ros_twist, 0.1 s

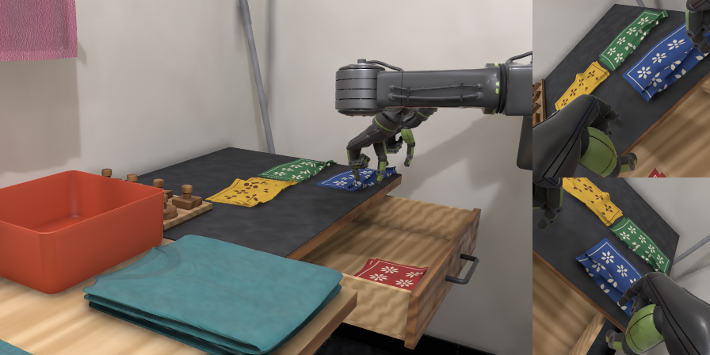R 458 -207 827, -10 0 -99, 98 20 -10, 26, tips 15 19 124, 15 75 125, 7 44 74, -10 40 66, -21 39 59. L 455 -9 828, -10 0 -99, -99 12 10, 26, tips 15 -18 124, 15 -75 125, 7 -43 74, -10 -40 66, -21 -39 60. Base. Camera -82 1258 1201, 53 -80 -27, -83 -56 2

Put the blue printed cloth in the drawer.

right_twist: {linear: {x: 0.096, y: -0.175, z: -0.039}, angular: {x: 0.02, y: -0.24, z: -0.07}}
right_gripper: {position: 0.026}
right_thumb: {thumb_x: 0.000, thumb_y: 0.000, thumb_z: 0.000}
right_index: {index_x: 0.000, index_y: 0.000, index_z: 0.000}
right_middle: {middle_x: 0.000, middle_y: 0.000, middle_z: 0.000}
right_ring: {ring_x: 0.000, ring_y: 0.000, ring_z: 0.000}
right_little: {little_x: 0.000, little_y: 0.000, little_z: 0.000}
left_twist: {linear: {x: 0.116, y: -0.172, z: -0.039}, angular: {x: 0.01, y: -0.18, z: -0.08}}
left_gripper: {position: 0.026}
left_thumb: {thumb_x: 0.000, thumb_y: 0.000, thumb_z: 0.000}
left_index: {index_x: 0.000, index_y: 0.000, index_z: 0.000}
left_middle: {middle_x: 0.000, middle_y: 0.000, middle_z: 0.000}
left_ring: {ring_x: 0.000, ring_y: 0.000, ring_z: 0.000}
left_little: {little_x: 0.000, little_y: 0.000, little_z: 0.000}
cmd_vel: {linear: {x: 0.000, y: 0.000}, angular: {z: 0.00}}
